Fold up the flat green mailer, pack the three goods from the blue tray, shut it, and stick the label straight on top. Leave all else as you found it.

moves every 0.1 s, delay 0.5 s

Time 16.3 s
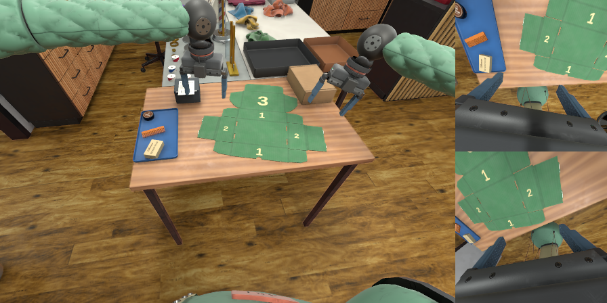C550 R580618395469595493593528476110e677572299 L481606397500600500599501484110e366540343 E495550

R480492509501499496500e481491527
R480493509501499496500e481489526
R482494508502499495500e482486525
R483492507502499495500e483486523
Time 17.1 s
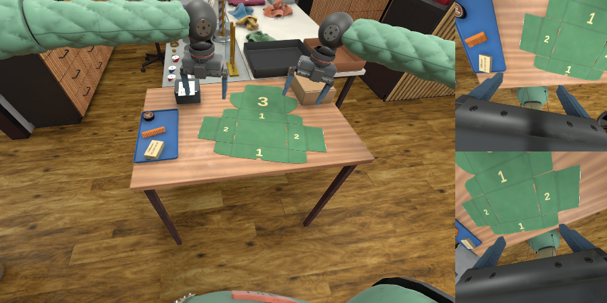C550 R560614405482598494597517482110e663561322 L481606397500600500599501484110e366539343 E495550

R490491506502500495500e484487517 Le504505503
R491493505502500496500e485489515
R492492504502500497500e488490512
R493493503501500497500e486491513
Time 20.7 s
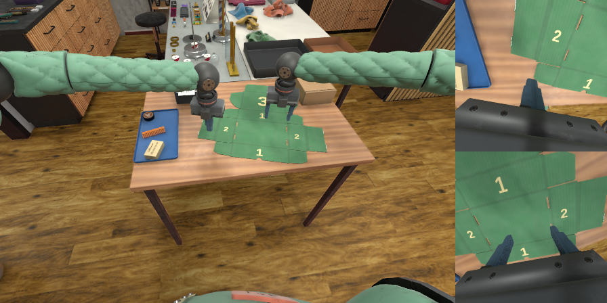C550 R549648413500600500599500484076e647558339 L482648396500600500599500484000e370559346 E495550

hold
L499499499
hold
R499498500
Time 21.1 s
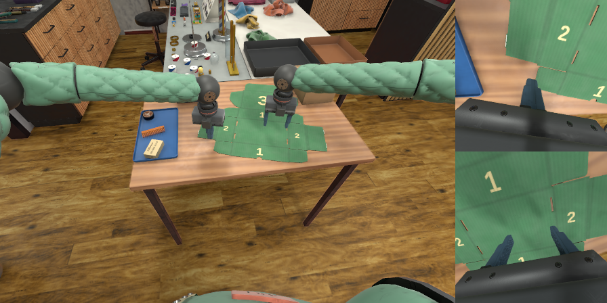C550 R549656412500600500599500484076e646562340 L482656396500600500599500484000e371565346 E495550

hold
hold
R501512498 L501512498500499499500
R502525497 L502525497
R501527498 L501528497
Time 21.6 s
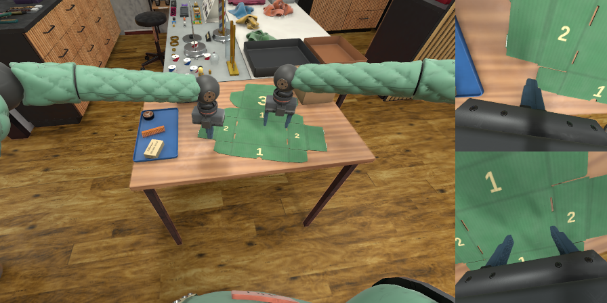C550 R549656413500600500599500484076e646562340 L482656396500600500599500484000e371565346 E495550

R499520499500499500500 L500521499
R499513499e491508506 L499514499
R500509498e493505505 L500508498
R500506499 L503502498
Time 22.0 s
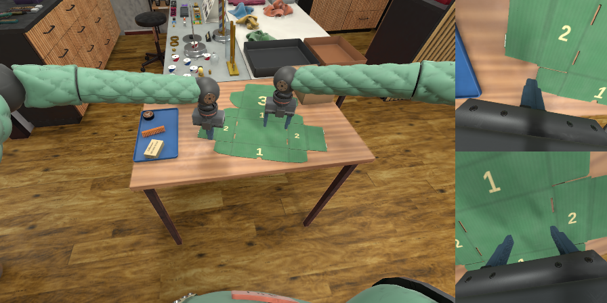C550 R549661413500600500599500484076e646565341 L482661396501600500599499485000e372568346 E495550

R500509498 L506500498
L506492499e509498505
R499510498 L506484499
L509476499
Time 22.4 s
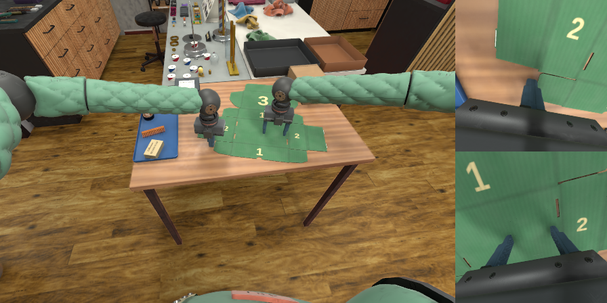C550 R549668412500600500599500485076e644568341 L482668396501600500599499485000e372572346 E495550

L512475498
L517475498500500499500
L521478497
L525482497
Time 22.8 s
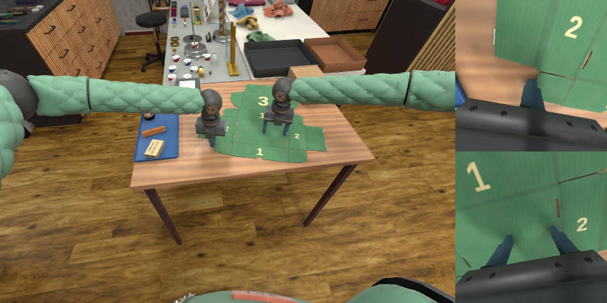C550 R550668414500600500599500485076e645568342 L484666396500600500599500485000e374571348 E495550

L528488496e520497510
R500510498 L530493495
L529494495
L528499495
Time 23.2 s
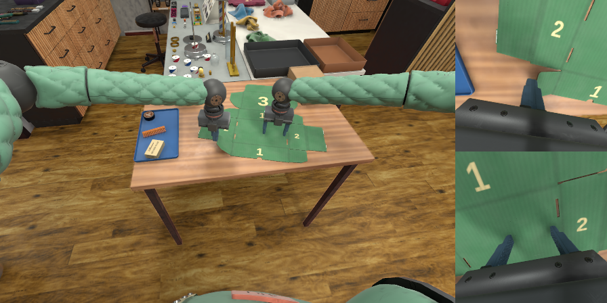C550 R550668414500600500599500485076e645568343 L488657396499600500599501485000e376568349 E495550

L526504495
L526510495
L523514496e524512507
L516519497e520513505
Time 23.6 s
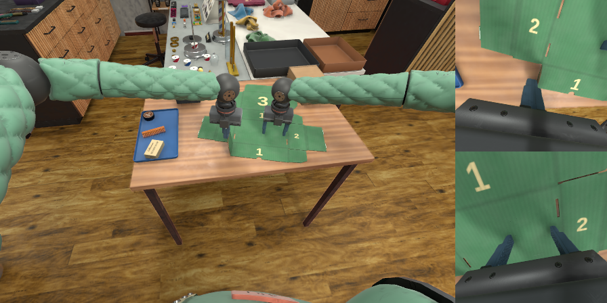C550 R549668414500600500599500485076e644568342 L499653394500600500599500485000e383565353 E495550

L509521498e515513503
L501522499e508517500
L496518499e503513499
L493501500e499505499
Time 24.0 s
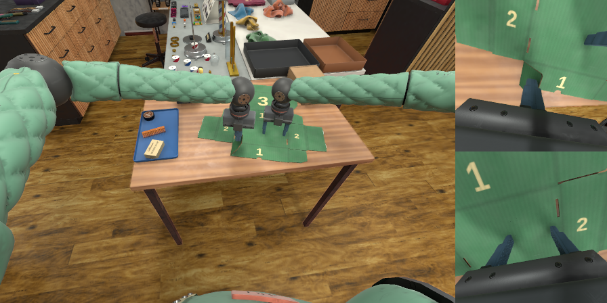C550 R549668414500600500599500485076e644568342 L511657393500600500599500485000e394569357 E495550

L493480501e494494499
L488465501e490484499
L482457504e483478497
L478463515e486483497
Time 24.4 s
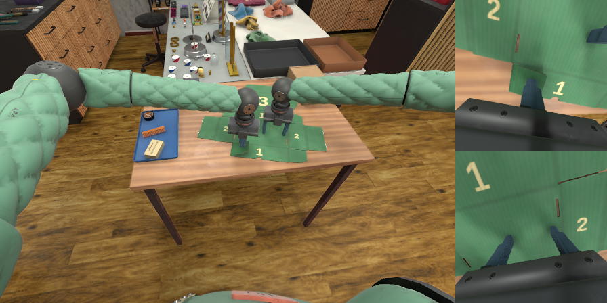C550 R549668414500600500599500485076e643568342 L513665392500600499599500485000e397573357 E495550

L477478528e492491498
L479494541e500499500
L483504548e509505503
L486509550
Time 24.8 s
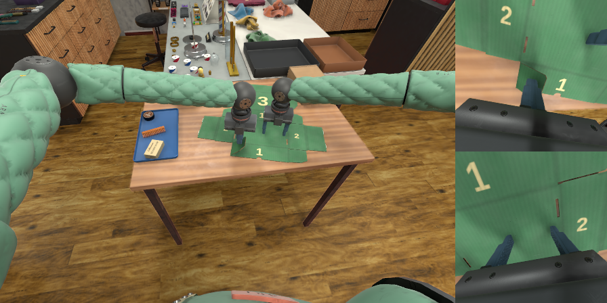C550 R549668414500600500599500485076e644568342 L508654393501600500599499485000e391567356 E495550

L486508549
L486508550
L485509549e523509507
L485510550
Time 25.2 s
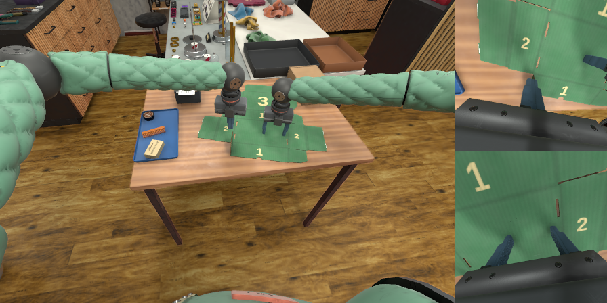C550 R549668414500600500599500485076e644568343 L501649406501600500599499485000e389564355 E495550

L486511549
L489522540
L493530528
L496527514e522519502
